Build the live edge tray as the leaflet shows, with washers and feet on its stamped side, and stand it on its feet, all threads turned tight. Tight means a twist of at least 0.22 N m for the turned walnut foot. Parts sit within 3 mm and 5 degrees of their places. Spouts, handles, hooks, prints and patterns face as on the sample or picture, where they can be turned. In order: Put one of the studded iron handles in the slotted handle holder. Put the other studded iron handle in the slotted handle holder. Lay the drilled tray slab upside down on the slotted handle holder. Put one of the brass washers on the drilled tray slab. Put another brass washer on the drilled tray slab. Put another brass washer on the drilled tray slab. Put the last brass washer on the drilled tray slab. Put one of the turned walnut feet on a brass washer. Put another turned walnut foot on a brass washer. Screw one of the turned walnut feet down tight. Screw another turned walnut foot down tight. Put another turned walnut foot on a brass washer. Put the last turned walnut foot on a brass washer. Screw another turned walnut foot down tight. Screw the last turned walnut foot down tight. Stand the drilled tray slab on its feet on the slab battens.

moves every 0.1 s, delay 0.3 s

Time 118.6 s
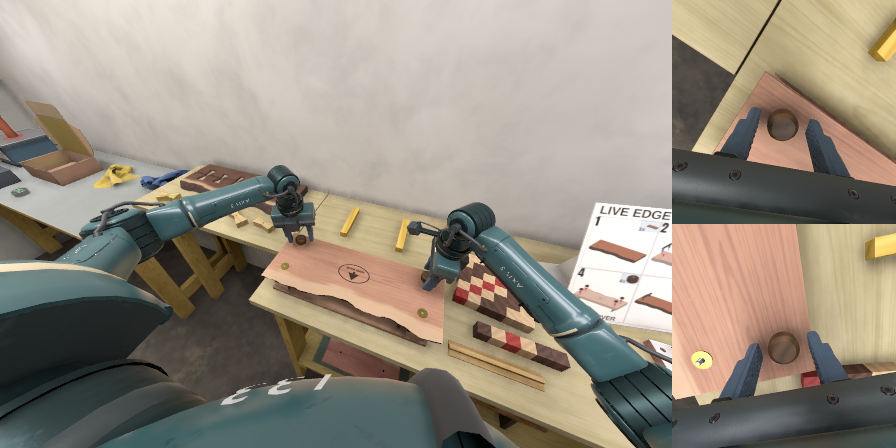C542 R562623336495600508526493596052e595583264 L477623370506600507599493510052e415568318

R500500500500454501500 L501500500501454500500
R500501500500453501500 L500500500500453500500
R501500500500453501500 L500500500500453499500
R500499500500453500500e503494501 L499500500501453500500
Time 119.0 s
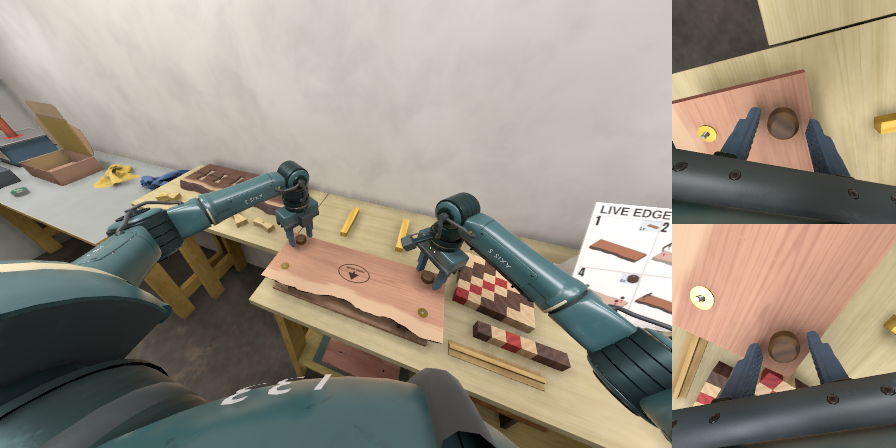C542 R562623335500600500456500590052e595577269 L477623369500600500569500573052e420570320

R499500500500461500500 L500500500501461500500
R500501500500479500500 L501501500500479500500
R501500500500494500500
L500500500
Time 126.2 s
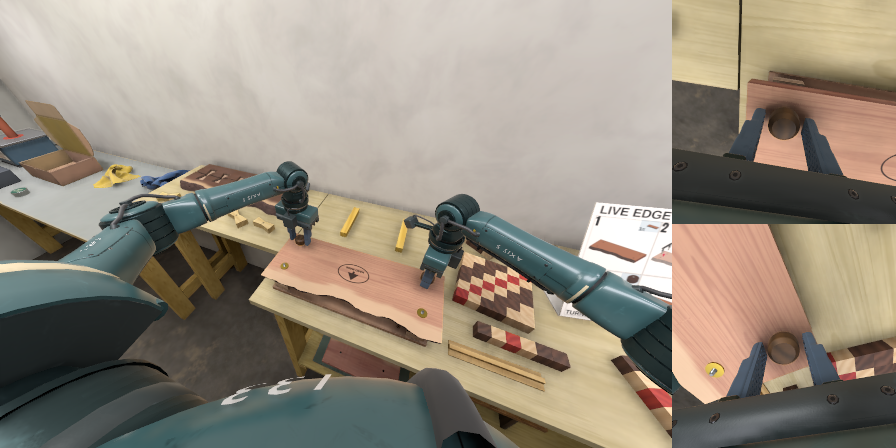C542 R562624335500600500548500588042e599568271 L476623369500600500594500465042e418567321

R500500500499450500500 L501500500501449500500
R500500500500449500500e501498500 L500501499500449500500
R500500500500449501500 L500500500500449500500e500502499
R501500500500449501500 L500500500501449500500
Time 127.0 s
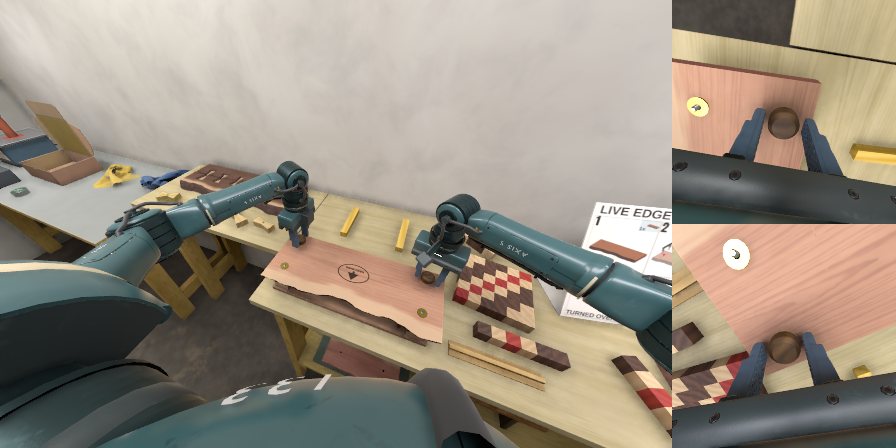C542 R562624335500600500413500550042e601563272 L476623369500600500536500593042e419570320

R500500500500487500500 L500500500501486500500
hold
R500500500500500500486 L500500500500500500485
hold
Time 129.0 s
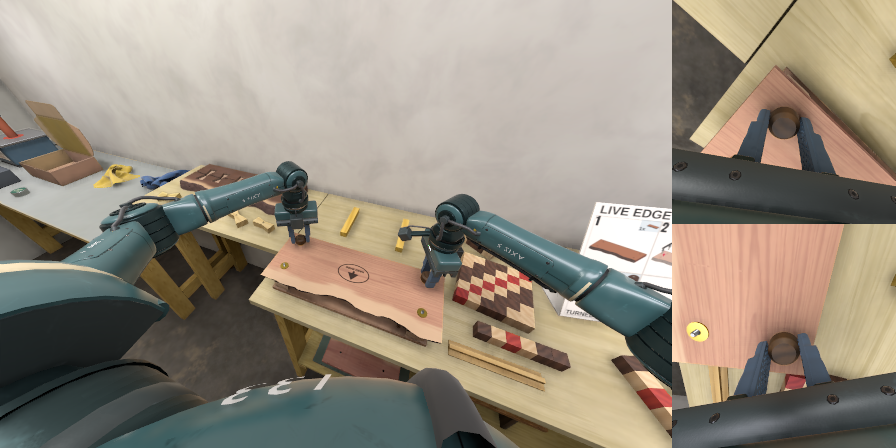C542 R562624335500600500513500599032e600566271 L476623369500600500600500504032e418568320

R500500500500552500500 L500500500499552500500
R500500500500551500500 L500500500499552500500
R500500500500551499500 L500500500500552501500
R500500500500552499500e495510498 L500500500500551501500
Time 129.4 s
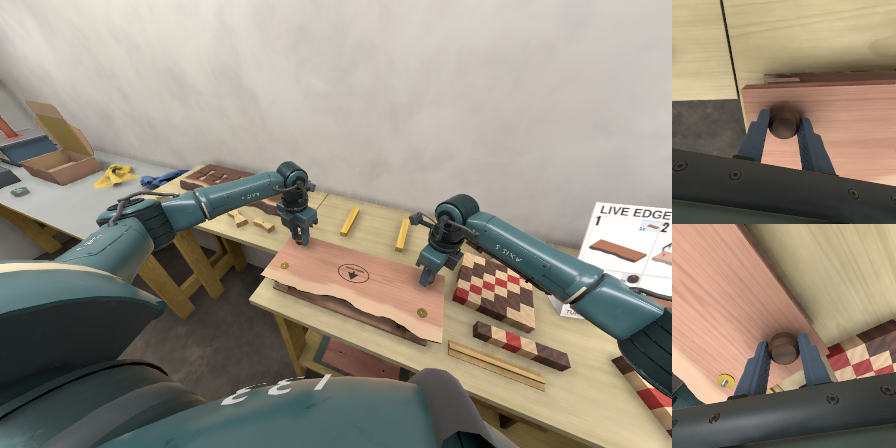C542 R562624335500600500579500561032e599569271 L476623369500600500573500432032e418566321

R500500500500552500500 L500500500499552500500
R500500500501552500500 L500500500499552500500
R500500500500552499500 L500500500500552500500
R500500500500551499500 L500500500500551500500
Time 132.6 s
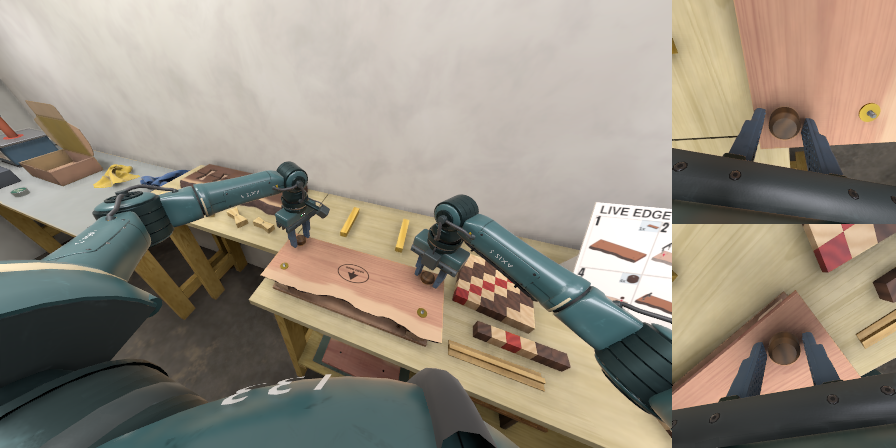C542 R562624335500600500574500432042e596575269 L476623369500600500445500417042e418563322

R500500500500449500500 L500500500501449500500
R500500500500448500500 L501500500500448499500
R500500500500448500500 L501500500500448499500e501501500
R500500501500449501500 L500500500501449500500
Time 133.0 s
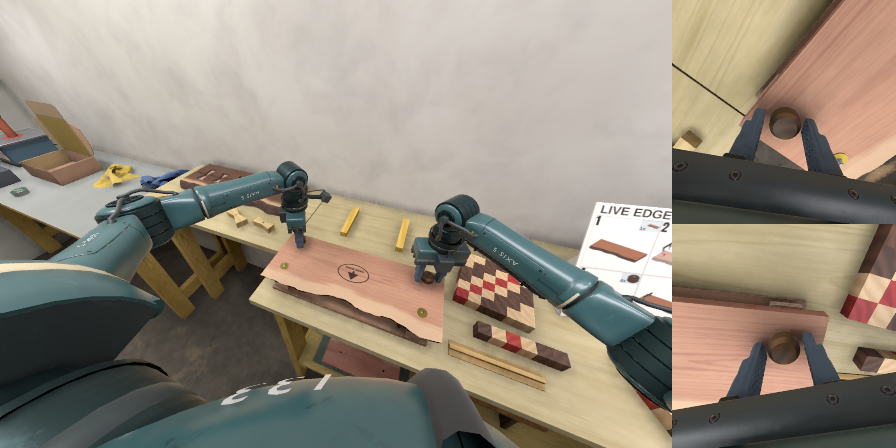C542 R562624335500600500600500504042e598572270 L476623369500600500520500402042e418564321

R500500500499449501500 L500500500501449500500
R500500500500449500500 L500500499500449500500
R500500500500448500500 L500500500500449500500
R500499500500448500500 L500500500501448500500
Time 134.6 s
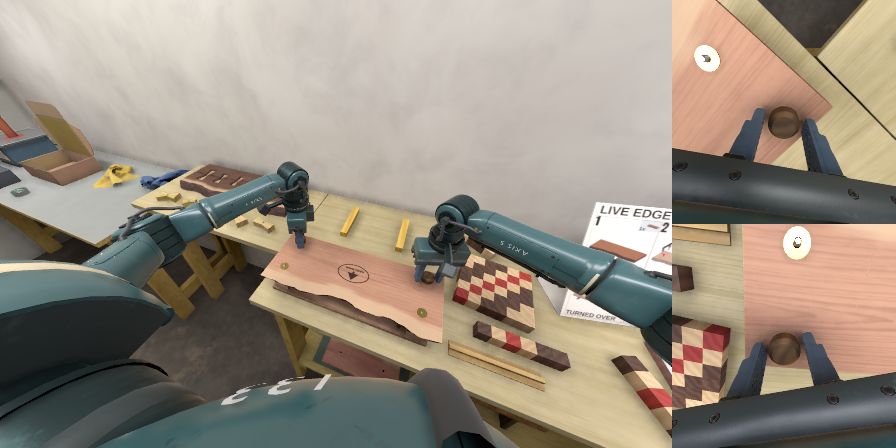C542 R562624335500600500400500499042e601561272 L476623369500600500484500599042e420573319

hold
hold
hold
R500500500500502500500 L500500500500501500500
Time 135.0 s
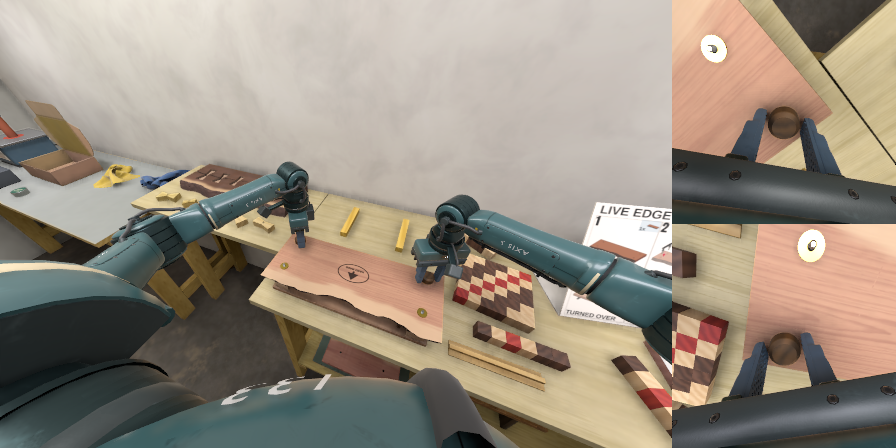C542 R562624335500600500400500493034e601561272 L476623369500600500478500598035e420573319

R500500500500518500495 L500500500500518500495
R500500500500538499500 L500500500500539500500
R500500500500549499500 L500500500500549500500
R500500500500551500500 L500500500499551500500
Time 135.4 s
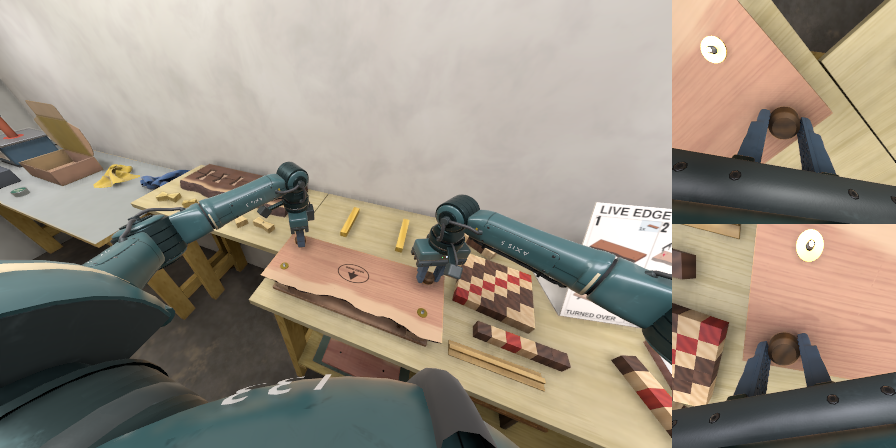C542 R562624335500600500400500498032e601561272 L476623369500600500482500598032e420573319

R501500500500552500500 L500500500499552501500
R501500500500552500500 L500500500500551501500
R500500500500552500500 L499500500499551500500
R500500500500552499500e498508498 L499500500499551500500
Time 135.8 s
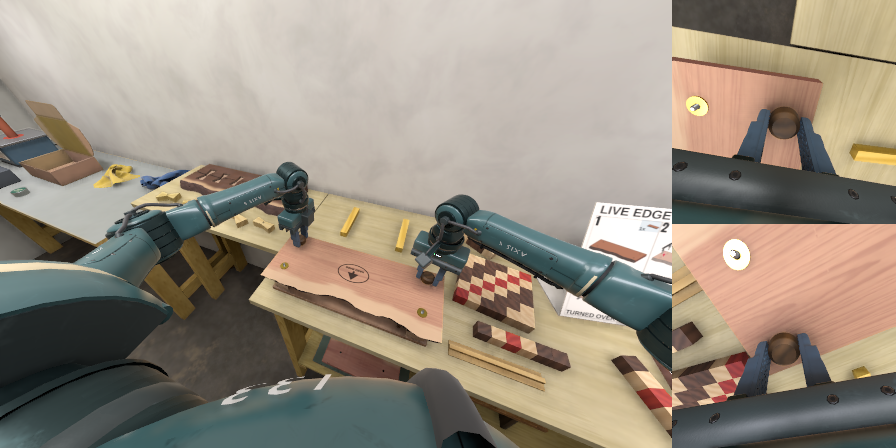C542 R562624335500600500424500565032e601562272 L476623369500600500553500585032e419571319

R500500500500552499500 L499500501500552501500
R500500500500551500500 L500500500500552501500
R500500500500551500500 L500500500500552501500
R500500500500552500500 L500500500499552501500
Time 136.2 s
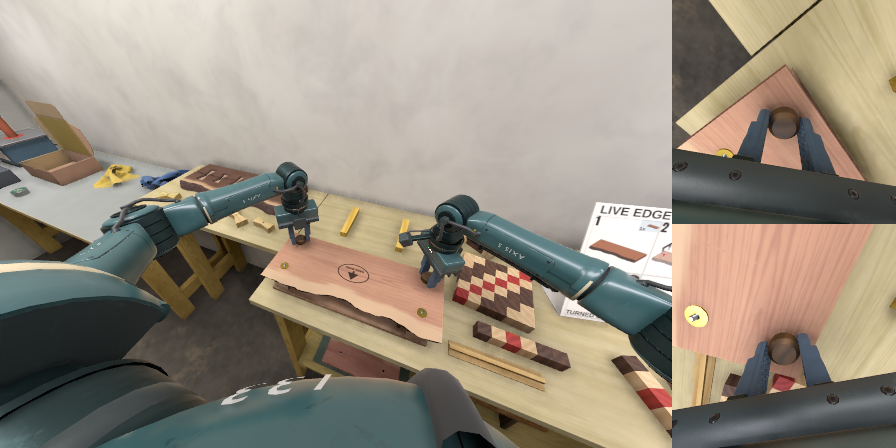C542 R562624335500600500493500600032e600565271 L476623369501600500597499523032e418568320

R500500500500552500500 L500500500499551501500
R500500500500552500500 L500500500500552501500
R500500500500552499500 L500500500500552500500
R500500500500552499500 L500500500500552500500
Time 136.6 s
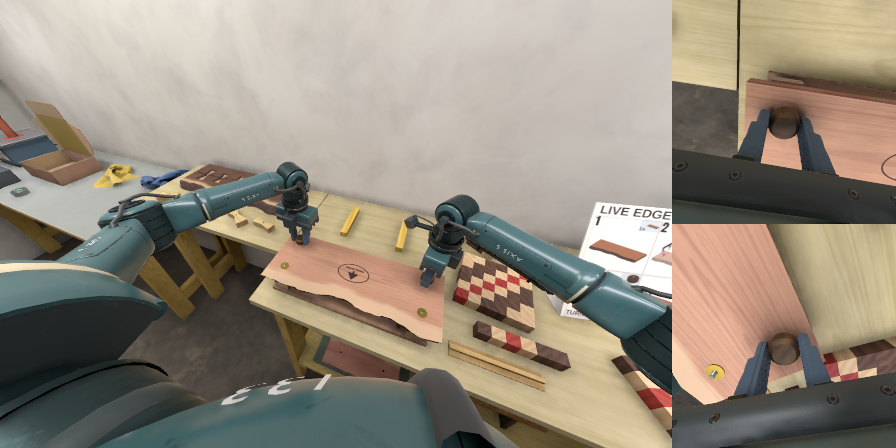C542 R562624335500600500566500575032e599568271 L476623369500600500585500447032e418566321

R500500500500552500500e496511497 L500500500500552500500
R500500499500552500500 L500500500499552501500
R500500499500552499500 L500500500499552501500
R500500500500551499500 L500500500500552500500
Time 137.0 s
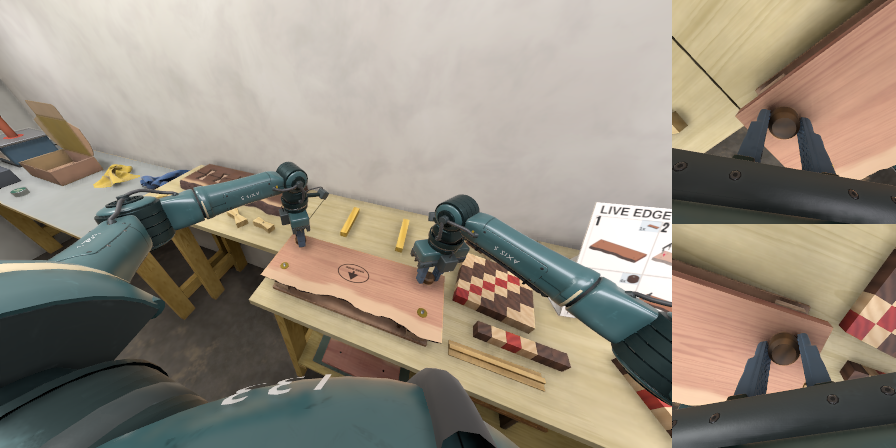C542 R562624335500600500600500507032e598570270 L476623369500600500522500403032e418564321

R500500500500552499500 L500500500499552500500
R500500500500552499500 L500500500499552500500
R500500500500551500500 L500500499499552500500
R500500500500552500500 L500500499500552501500
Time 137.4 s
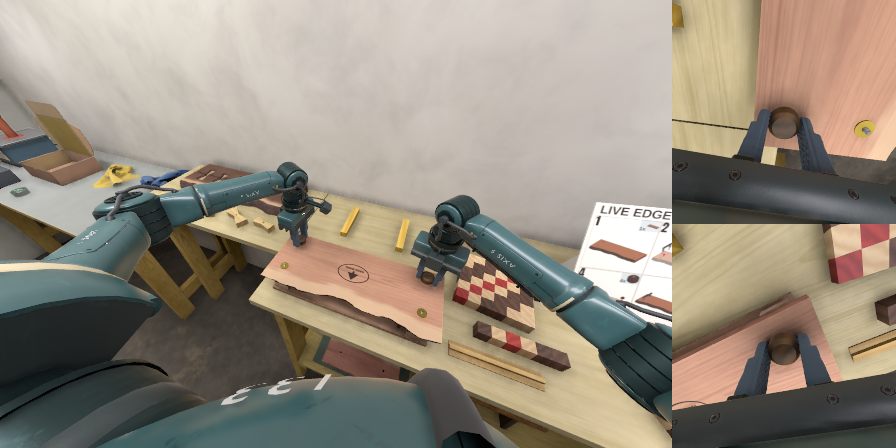C542 R562624335500600500575500434032e597575269 L476624369500600500446500416032e418563322

R500500500500552500500 L499500500500551501500
R500500500499552500500e490511498 L499500500499552501500
R499500500499551500500 L499500500499551501500
R499500500500550499500 L499500500499550501500
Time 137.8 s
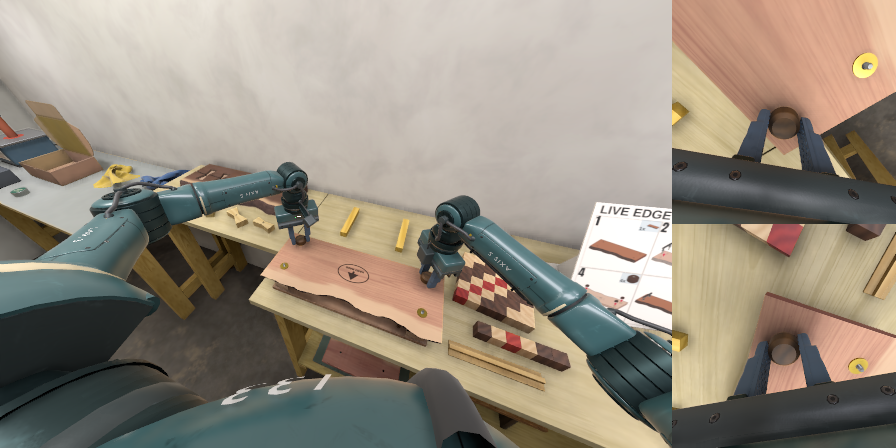C542 R562624335500600501506501400032e594578268 L476624369500600500402500479032e417561322

R500500500500534500500 L499500500500534501500
R500500500500514500500 L499500500500514501500
hold
hold
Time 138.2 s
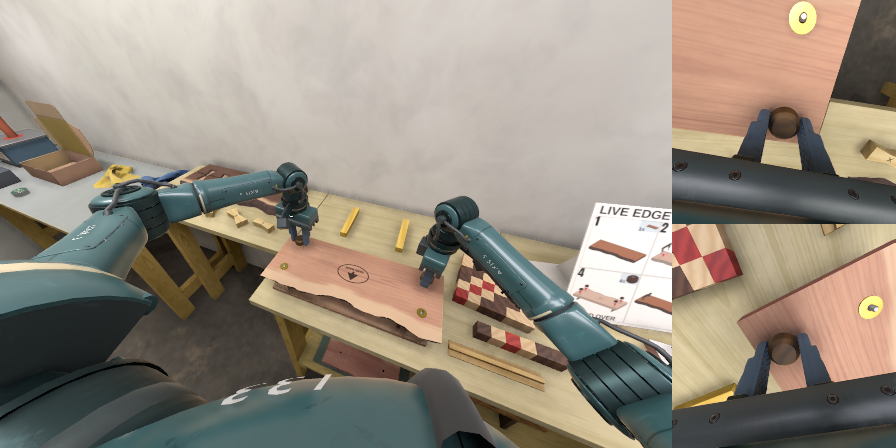C542 R562625335500600500437500422032e590583267 L476624369501600500413501550032e417560322

R499500500500500500510 L499500500500500501510
hold
hold
hold
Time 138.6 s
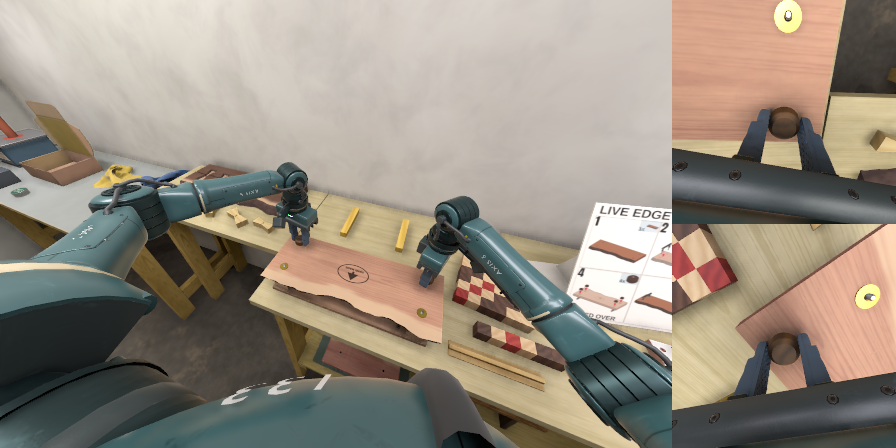C542 R562625335500600500432500426032e590584267 L476624369500600500417500555034e417560322

R501500500500498500500 L501500500501498500500
R501500500500482500500 L500500500501482500500
R500500500500462500500 L500500500500462499500
R500500500500451500500 L500500500500451499500
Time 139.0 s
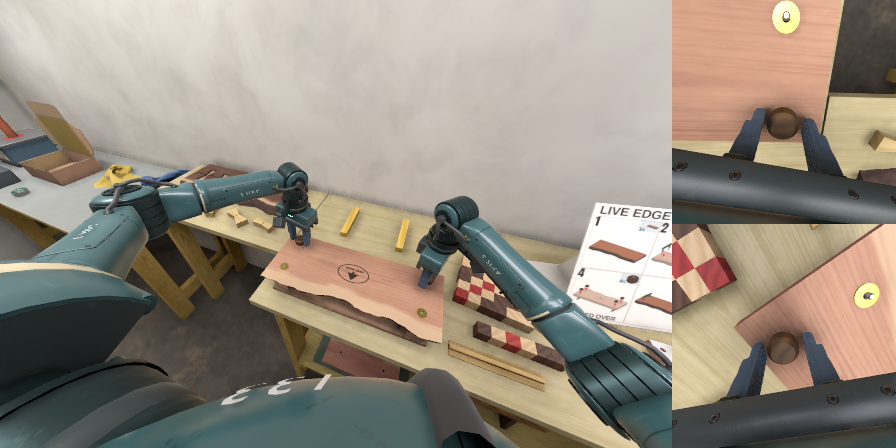C542 R562625335500600500433500426042e590584267 L476624369500600500416500555042e418560323

R500500500500449500500 L500500500500449500500
R500500500499448501500 L500500500501448500500
R500500500499448501500 L500500500501448500500
R500500500500448500500 L500500500501448499500
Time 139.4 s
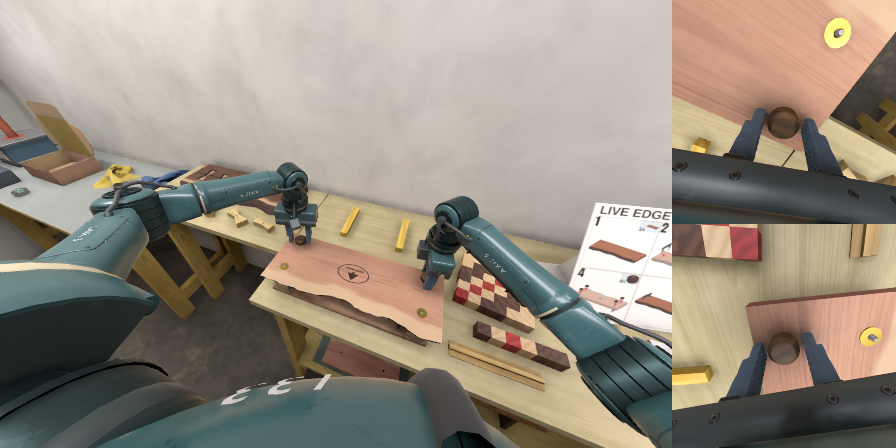C542 R562625335500600500484500401042e592581268 L476624369500600500400500501042e417561322

R500500500501448500500 L501500500501448499500
R501499500500448500500e505494500 L500501500500448500500
R500500500500449501500 L500500500500448500500
R500500500500449501500 L500500500501449500500
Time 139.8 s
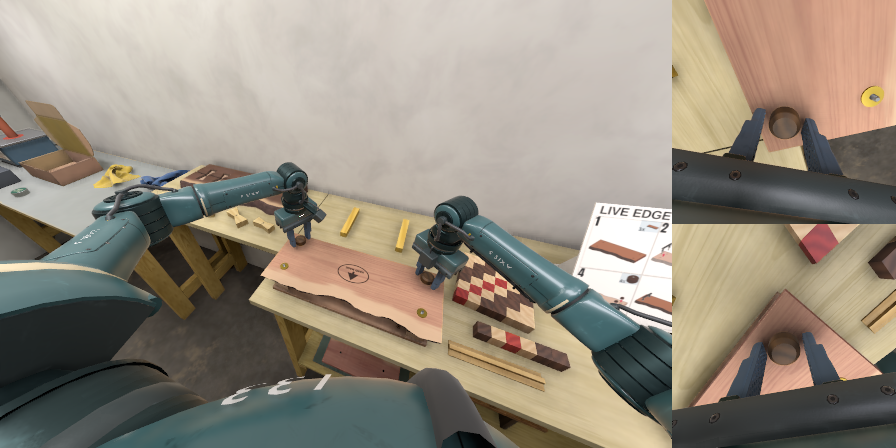C542 R562625335500600500559500419042e595576269 L476624369500600500429500429042e418562322

R500500500500448500500 L500500500501449499500
R500500500500448500500 L500500499500448499500e500500500
R500500500500448500500 L500500500500448500500
R500500500500448500500 L501500501501448500500
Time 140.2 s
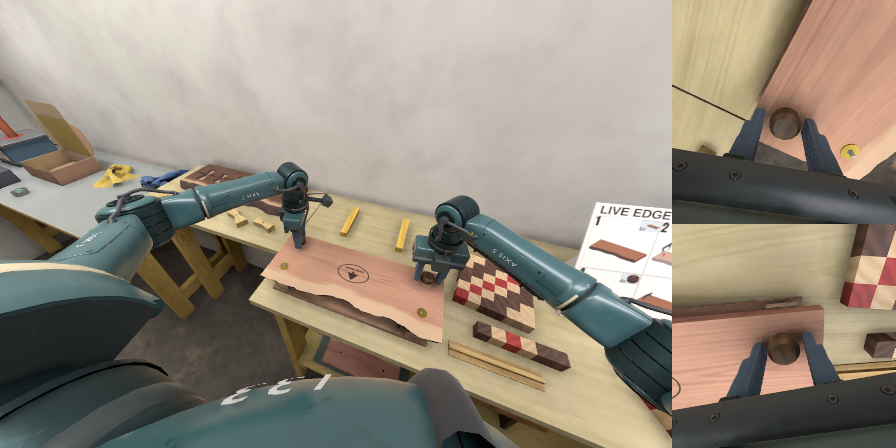C542 R562624335500600500599500485042e597573269 L476624369500600500500500400042e418564321

R500500500500449500500 L501500500501448500500
R500500500500449500500 L500500500501448500500
R500499500500448501500 L500500499500448500500
R500500500499448500500 L500500499500448499500
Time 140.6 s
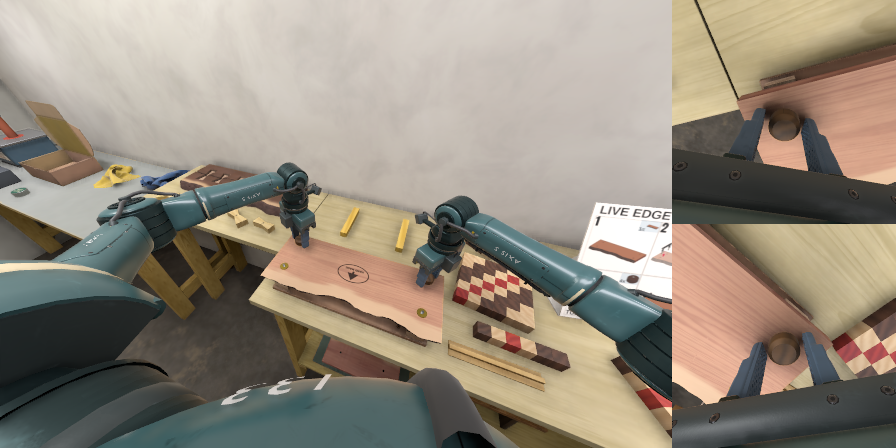C542 R562625335500600500581500559042e599569270 L476624369500600500571500430042e418565321

R501500500500448500500 L500500500501449500500
R500500500500448500500e501497501 L499500500501449500500
R500500500499449500500 L500500500501448500500
R500500500499448500500 L500500500500448500500
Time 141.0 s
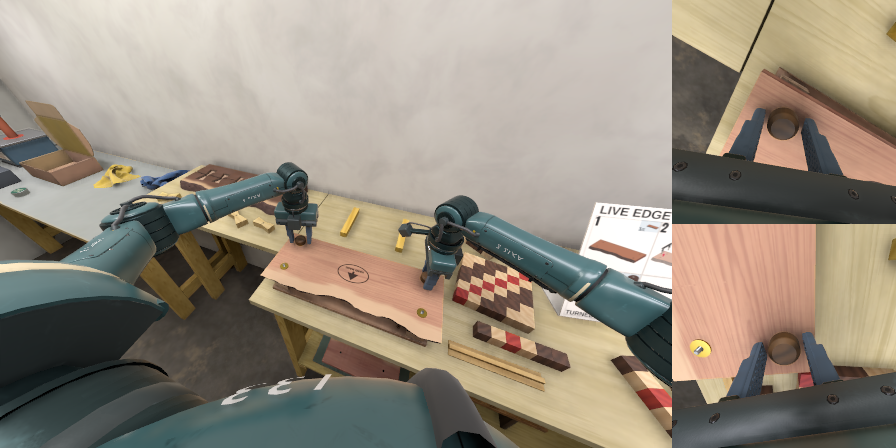C542 R562624335500600500515500599042e600566271 L476624369500600500600500501042e418567321

R500500500500448501500 L500500500500449500500
R500500500500448501500 L500500500501448500500
R501500500500449500500 L501500500501448500500
R500500500500449500500 L501501500501449499500
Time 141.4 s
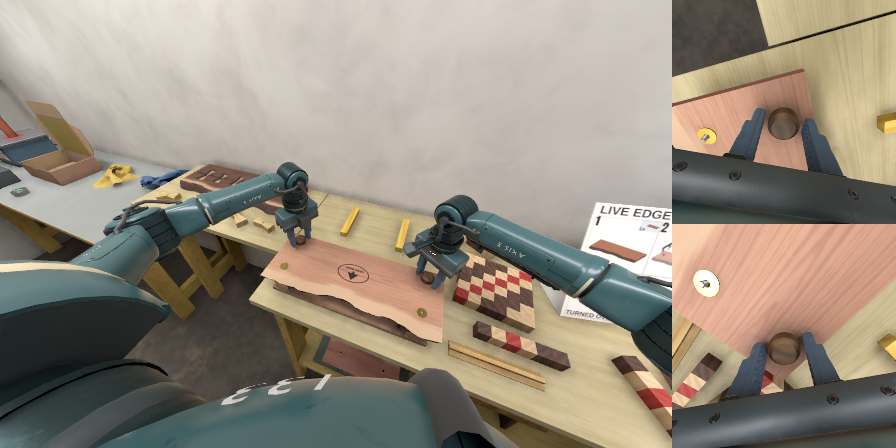C542 R562624335500600500440500580042e600564272 L476624369500600500570500572042e419569320

R500500500500450500500 L500500500501450500500
R500500500500466500500 L500500500500466500500
R500500500500487500500 L500500500500487500500
R500500500 L500500500
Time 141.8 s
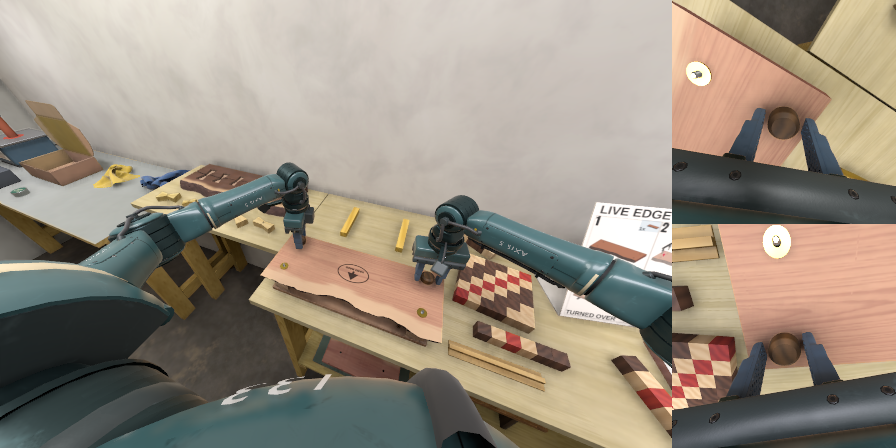C542 R562624335500600500401500514042e601561272 L476624369500600501498499600042e420572319

R500500500500500500486 L500500500500500500485
hold
hold
hold
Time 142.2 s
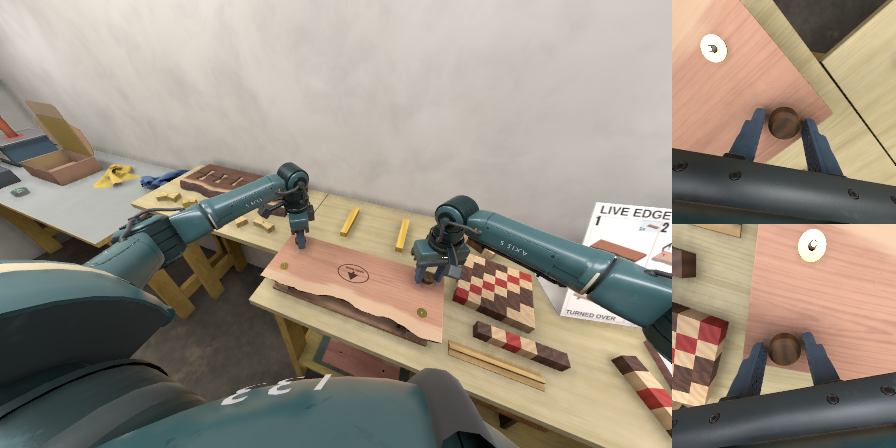C542 R562624335500600500400500493041e601560272 L476624369500600500478500597042e420573319

R500500500500502500500 L500500500500502500500
R500500500500518500495 L500500500500518500495
R500500500500538500500 L500500500499538500500
R500500500500548500500 L500500500499549500500
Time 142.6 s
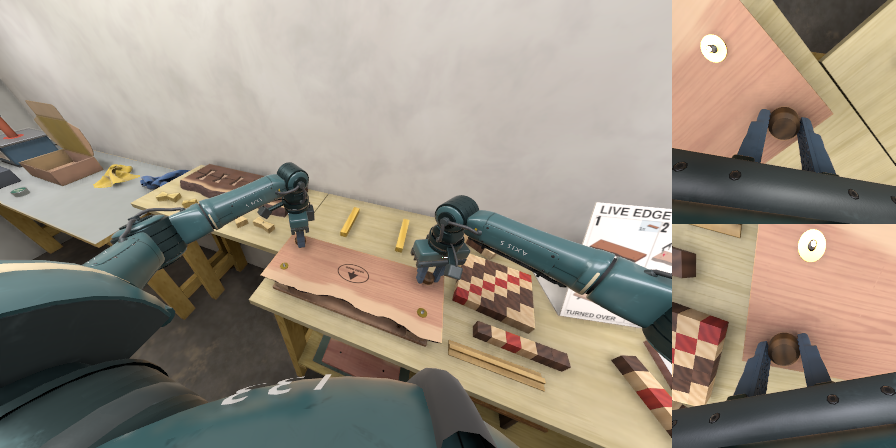C542 R562624335500600500400500494032e601560272 L476624369500600500478500598032e420573319

R500500500500551500500 L500500500499552500500
R500500500500552500500e499508498 L500500500499552500500
R500500500500552500500 L500500500499551501500
R500500500500552500500 L499500500500551501500
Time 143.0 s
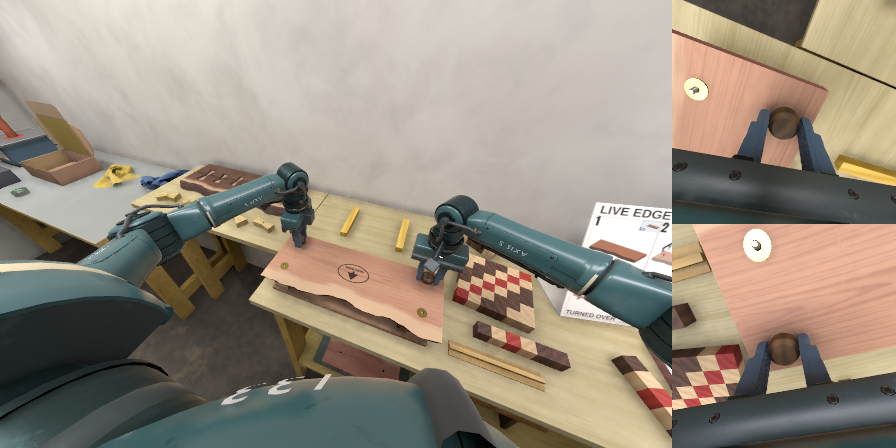C542 R562624335500600500413500549032e601562272 L476624369500600500535500594032e420571319

R500500500500552500500 L499500500499552500500
R501500500500552499500 L499500500499552501500
R501500500500552499500 L500500501500551501500
R500500500500552500500 L500500501500552501500
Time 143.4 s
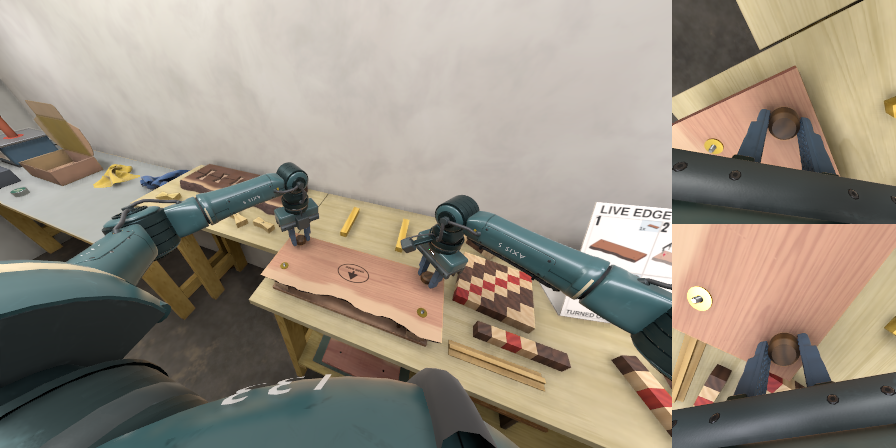C542 R562624335500600500473500596032e600564271 L476624369500600500591500542032e419569320

R500500500500551500500 L499500500500552501500
R500500500500551499500 L499500500500552500500
R500500500500552499500e497509497 L500500500499551501500
R500500500500552500500 L500500500500551501500
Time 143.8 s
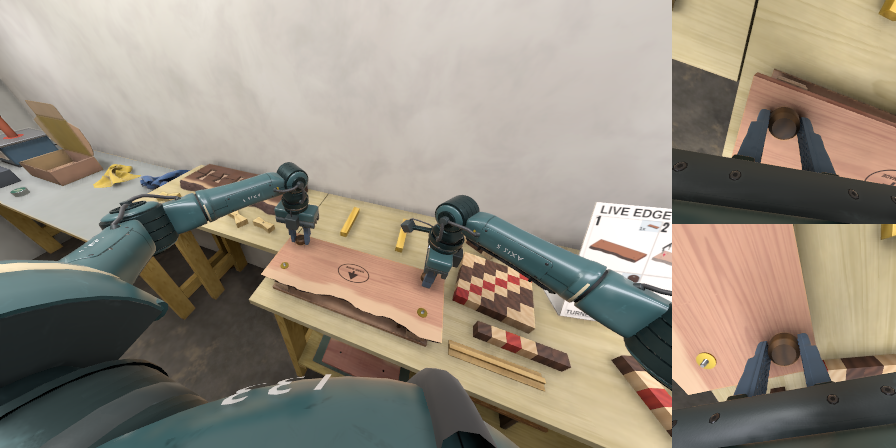C542 R562624335500600500550500587032e600567271 L476624369500600500594500465032e418567321

R500500500501551500500 L500500500500552501500
R500500500500552499500 L500500500499552500500
R500500499500552499500 L500500500499551500500
R500500499500551499500 L500500500500552500500
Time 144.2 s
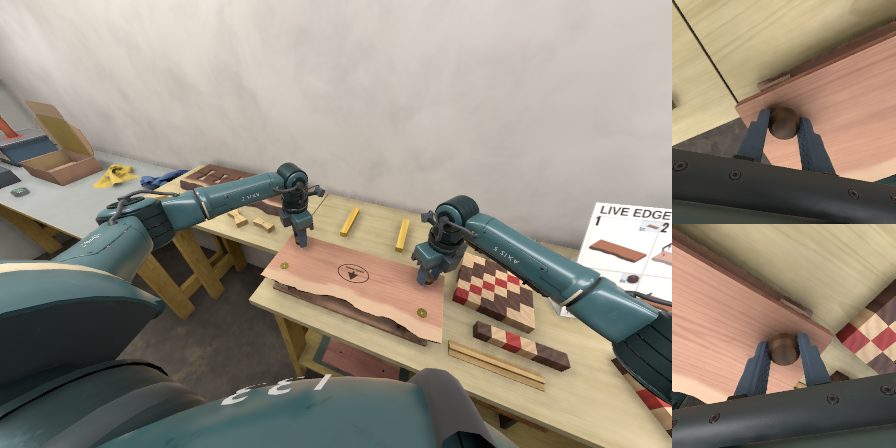C542 R562625335499600500597501526032e598570270 L476624369500600500541500409032e418565321

R500500500500552500500 L500500500500552501500
R500500500500552500500 L500500500499552501500
R500500500500552499500e493511498 L500500500499552500500
R500500500500552499500 L500500499499552500500
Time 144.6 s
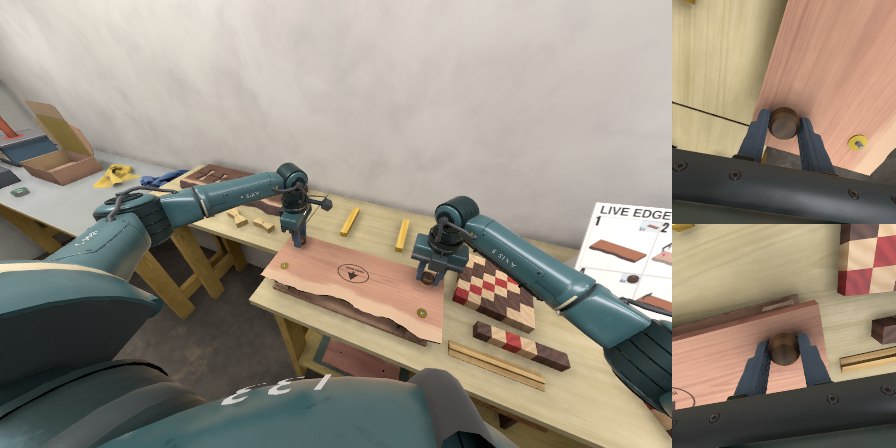C542 R562625335500600500587500450032e597573269 L476624369500600500464500407032e418563322

R500500500500552500500 L500500499499552501500
R500500500500551500500 L500500500499552501500
R499500500499551500500 L499500500499551501500
R499500500499552500500 L499500500500551501500
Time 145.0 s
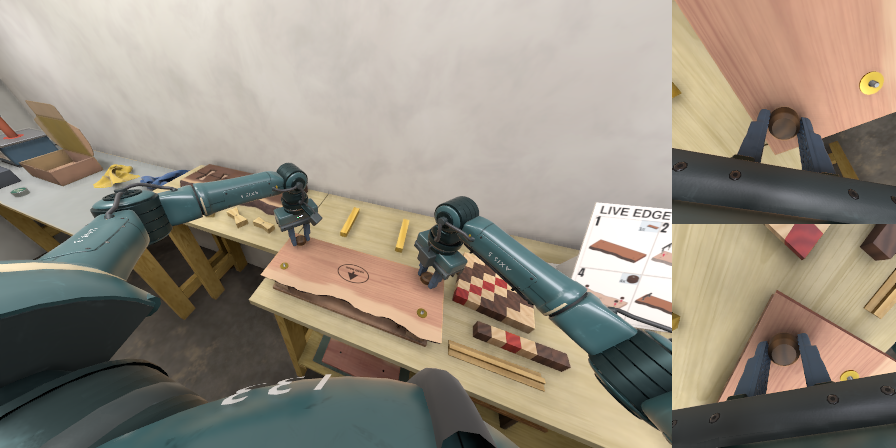C542 R562625335500600500525500403032e595578268 L476624369500600500409501460032e417562322

R500500500500550500500 L499500500500550501500
R500500500500534500500 L499500500500535501500
R500500500500513500500 L499500500500513501500
hold
